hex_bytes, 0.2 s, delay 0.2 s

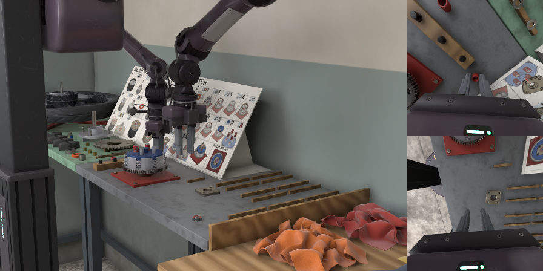R -51 375 1564, 0 100 0, 84 0 55, 24. L -151 484 1947, -1 100 0, 29 0 96, 20. Base. Camera 508, 0 21 98, 100 0 0

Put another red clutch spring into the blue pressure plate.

800800800800800800C86800800800800800800E36800800800
